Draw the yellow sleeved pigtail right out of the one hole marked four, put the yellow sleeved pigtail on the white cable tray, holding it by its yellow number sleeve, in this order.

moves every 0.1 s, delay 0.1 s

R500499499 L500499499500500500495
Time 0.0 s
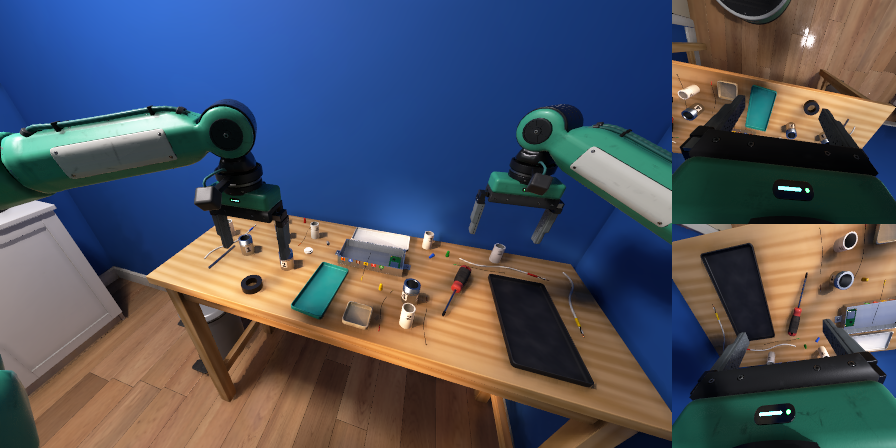C532 R592579361501600500404501529110e634557284 L465575344500600501404500529110e378534318

L504501502
L511505506500500500489
L521511512
L530516519500500500487
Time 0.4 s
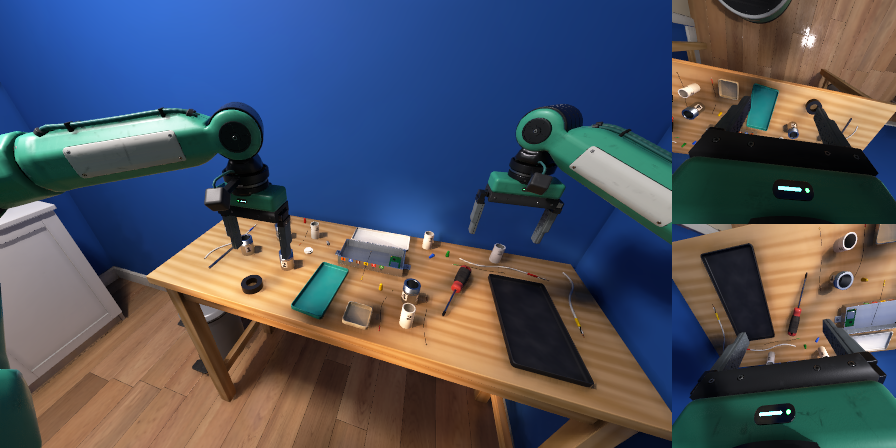C532 R592579361501600500404501529110e634557285 L470577347500600500404500529094e382534321

L536519524
L539521526500501500488e538497526
L540522527
L540522527501501500487
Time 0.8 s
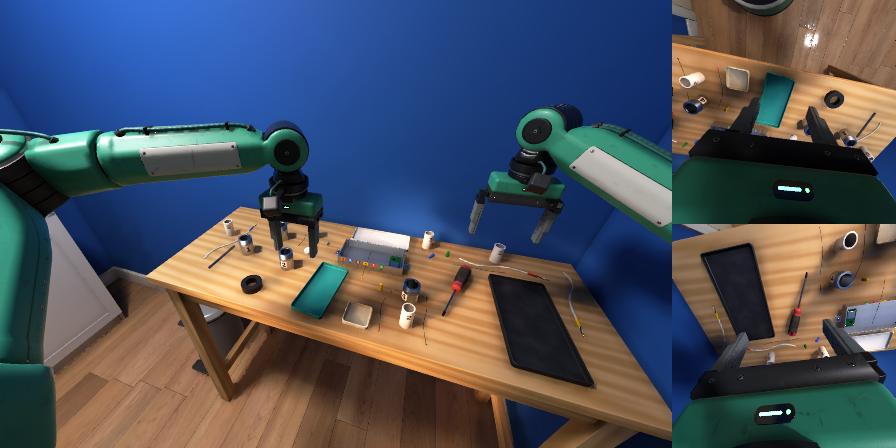C532 R592579361501600500404501529110e634557284 L484585357500600500405500530069e393533329

R500499498 L540522527
L540522527501500499488
L541522528e545508519
L541522528501500500488
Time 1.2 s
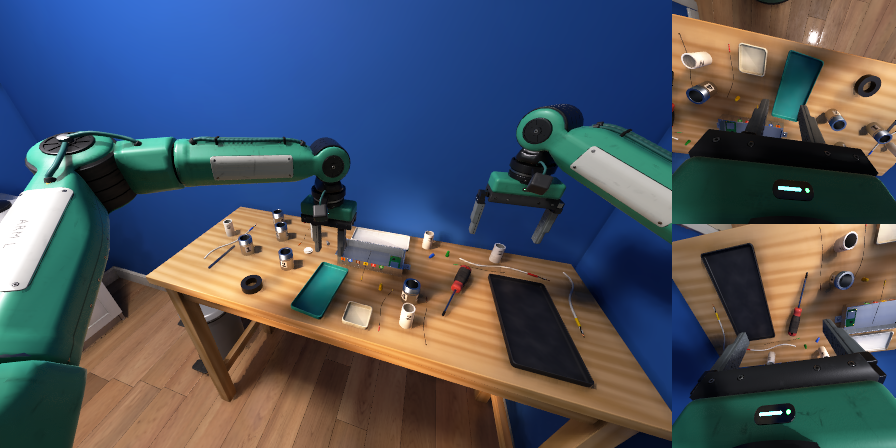C532 R592579361501600500404501529110e634557284 L501595369500600500405500530044e411535339

L539524526501501500500
L535528524
L528532519
L520537513e528520508
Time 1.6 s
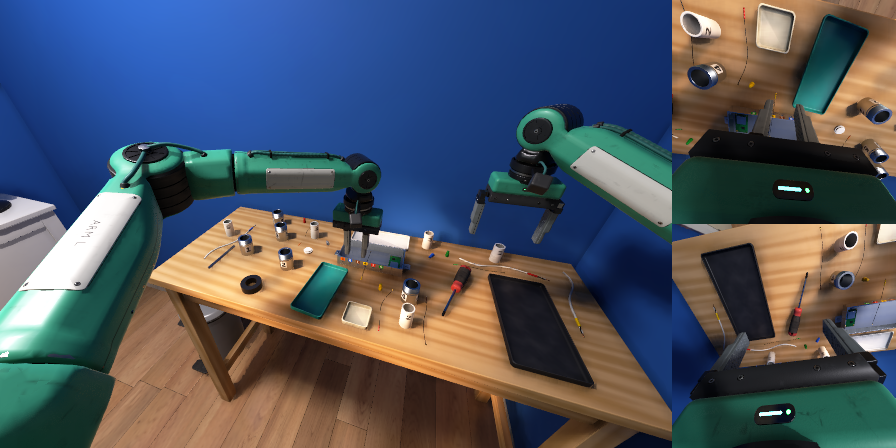C532 R592579361501600500404501529110e634557284 L517606381499600500405499531032e430541346

L511533507e517517505
L504524503e508514503
L500513500e504509502
L499505499
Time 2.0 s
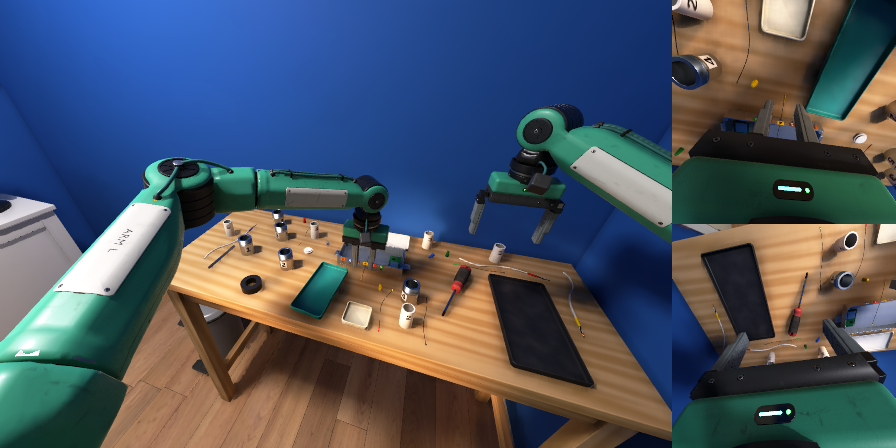C532 R592579361501600500404501529110e634557284 L521619384499600500405499531032e437548348

hold
hold
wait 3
L499498499
hold
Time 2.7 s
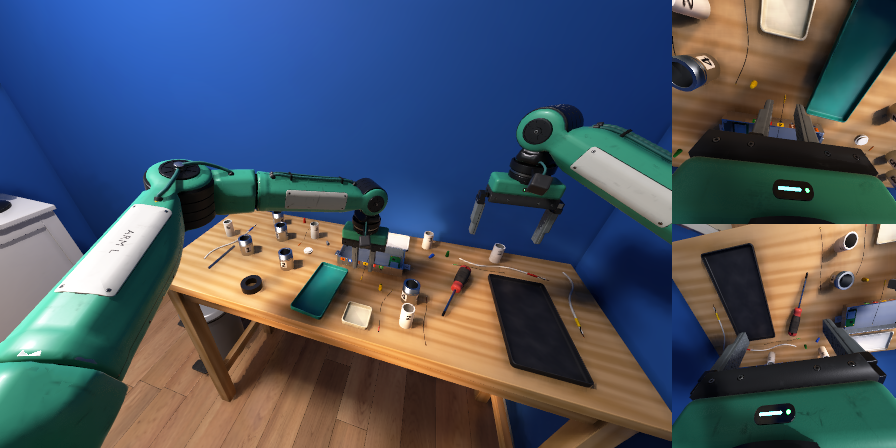C532 R592580361501600500404501529110e634557284 L521620384500600500405500531032e437548348

L499498499
hold
hold
L499508501500499499484
L499517504
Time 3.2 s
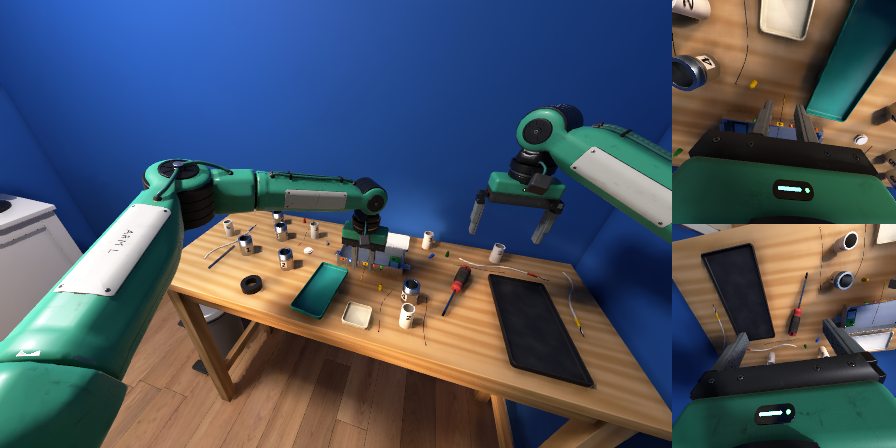C532 R592580361501600500404501529110e634557284 L521620384500600500405500531032e437548348

L499523504499499500500
L500524501
L500522499
L499516499e505507501
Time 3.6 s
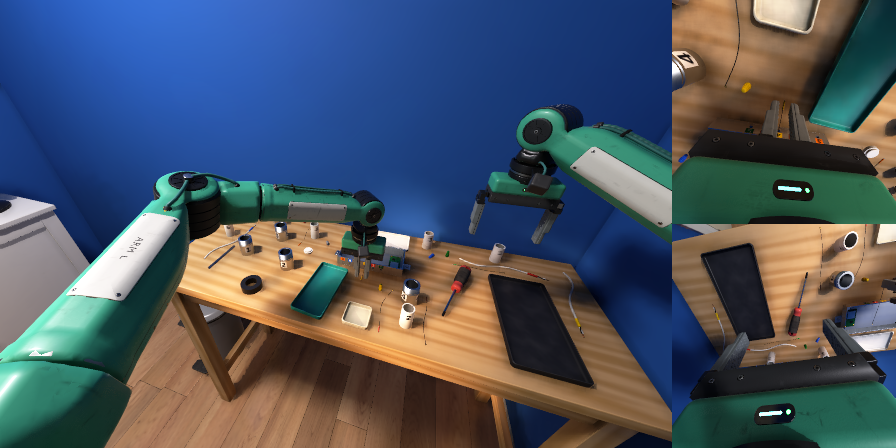C532 R592580361501600500404501529110e634557284 L521630385500600499405500530016e438554349

L499507499e503502500
L500501499
L500499499
L500499499501500500484
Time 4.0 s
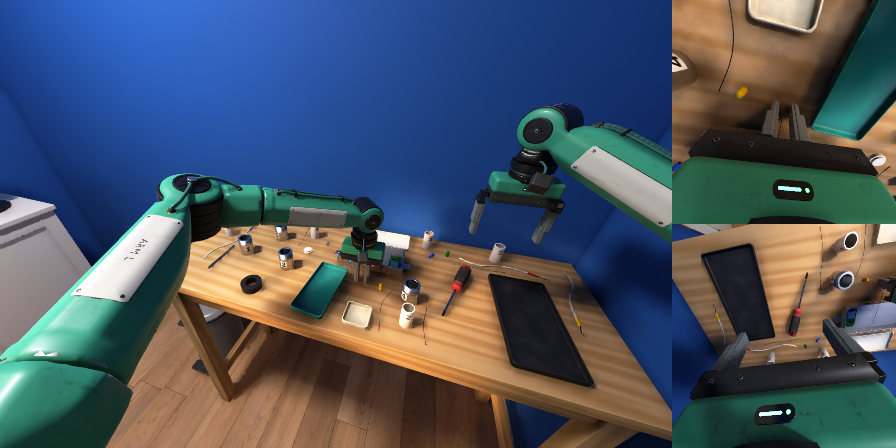C532 R592579361501600500404501529110e634557284 L521633385500600499405500530016e439555349

hold
hold
hold
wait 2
L497497493
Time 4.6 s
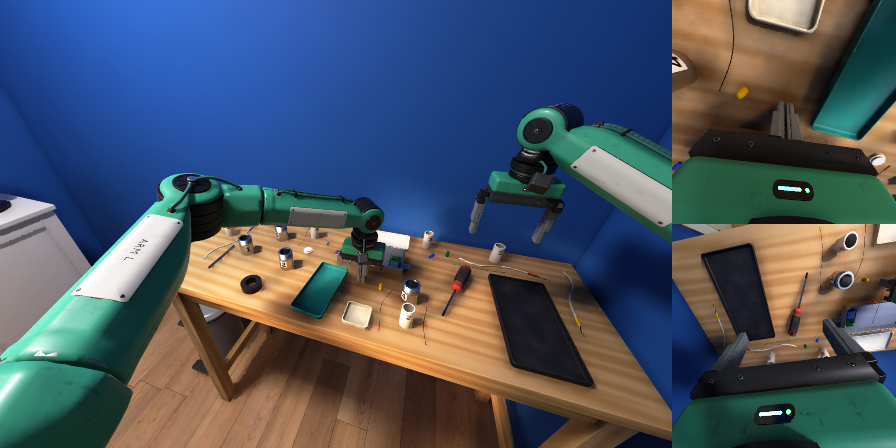C532 R592579361501600500404501529110e634557284 L521633385500600500405500530001e439555349

L495495486
L493493481
L493493480
L493494480
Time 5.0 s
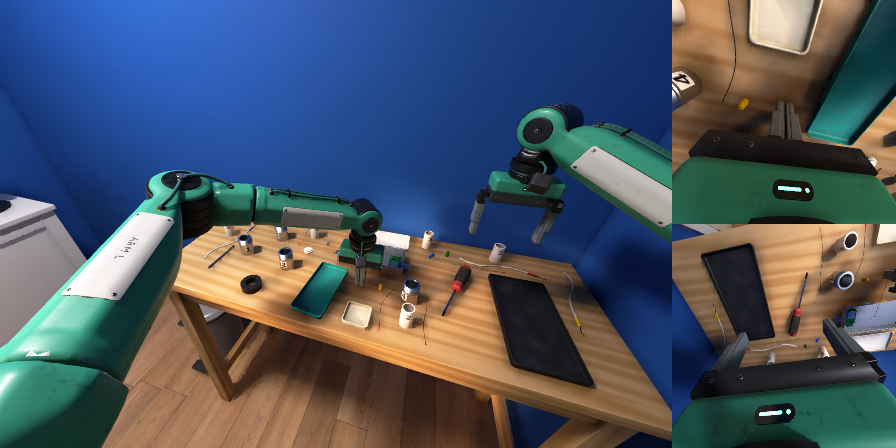C532 R592579361501600500404501529110e634557284 L519631380500600500405500530001e435553349

L493494480499501500500
L493494480
L493493480e492493498
L493493479
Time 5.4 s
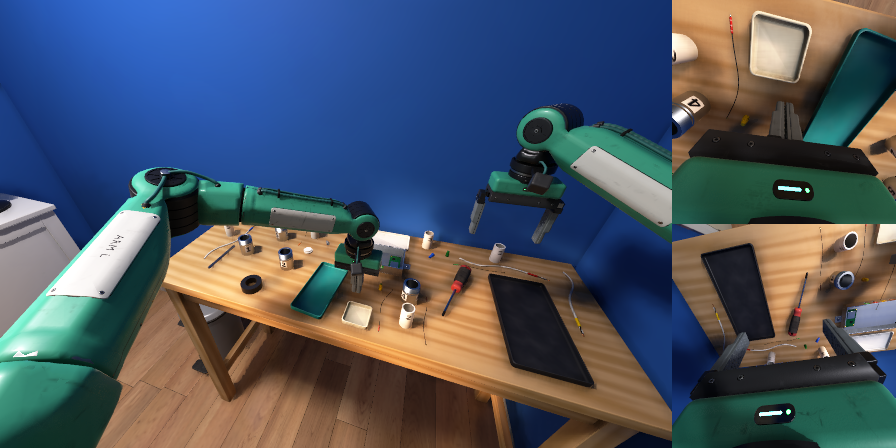C532 R592579361501600500404501529110e634557284 L516629370500600500405500531001e429550347

L493494480
L494495482
L495495485
L497497490
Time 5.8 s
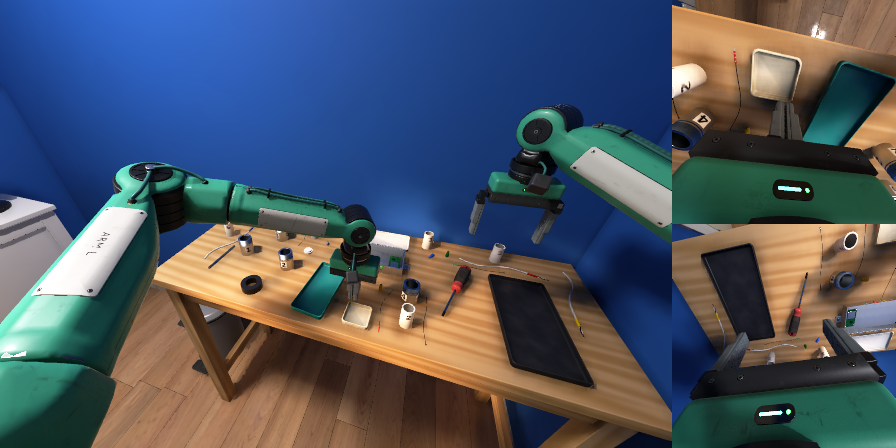C532 R592580361501600500404501529110e634557284 L514627363500600500405500531001e426549347

L499498496
hold
hold
hold
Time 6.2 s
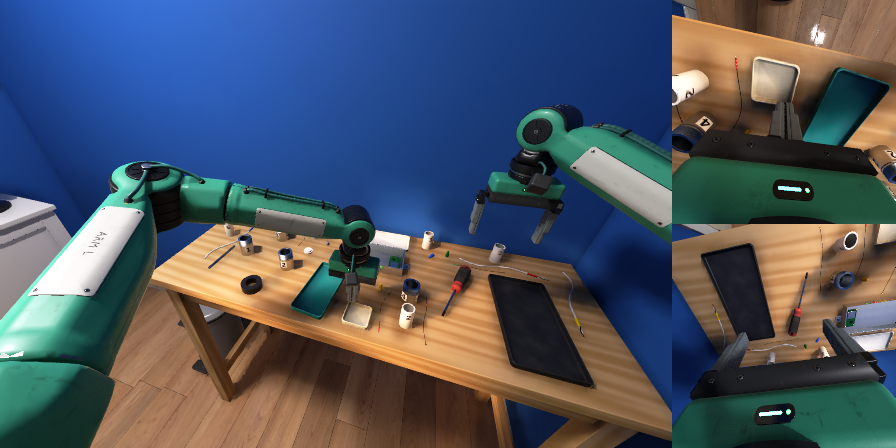C532 R592580361501600500404501529110e634557284 L513627362500600500405500531001e425548346

hold
hold
L499491499
L499481500500501500500
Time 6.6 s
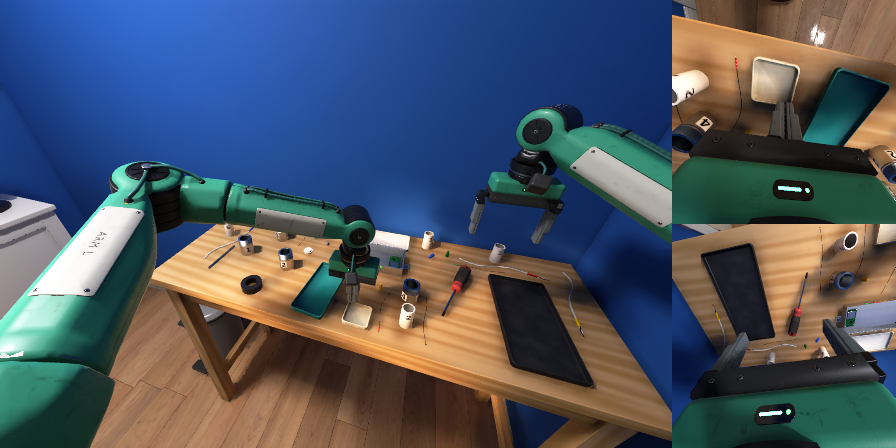C532 R592580361501600500404501529110e634557284 L513627362500600500405500531001e425549346

L500472501502506500500e500485497
L501468504503512501500
L501468510504516502500
L502473518504517502500
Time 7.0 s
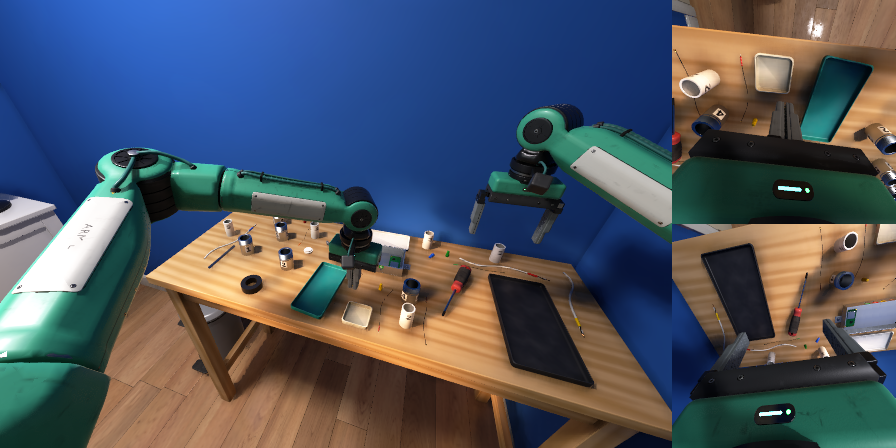C532 R592579361501600500404501529110e634557284 L513613364499600503411498545001e425541345

L504481525504518502500
L505490529504519502500
L505496532504519502500e514501503
L506499533505518502500
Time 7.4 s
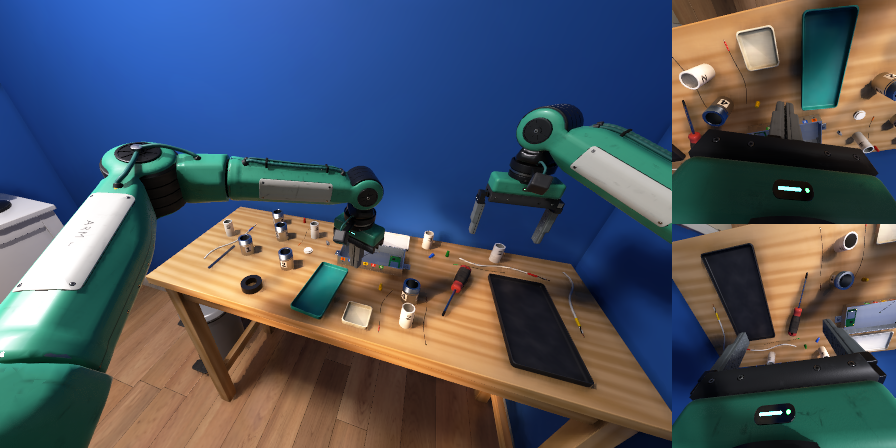C532 R592579361501600500404501529110e634557284 L515608375498600509424493565001e427540345

L506500533505518502500
L506501532505518502500
L506500533505518502500
L506500533505518502500e516507503
